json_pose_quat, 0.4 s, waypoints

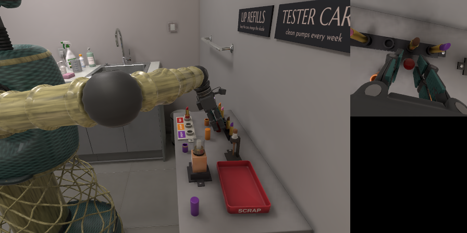R 826 100 41, 38 -1 -92, -1 -100 1, 35. Camera 734 -711 473, -11 89 -44, 99 9 -5
{"arm": {"position": [0.826, 0.100, 0.041], "rotation": [0.004, 0.981, -0.005, 0.196], "gripper": 0.035}}

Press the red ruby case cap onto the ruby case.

{"arm": {"position": [0.826, 0.100, 0.042], "rotation": [0.005, 0.981, -0.009, 0.195], "gripper": 0.000}}
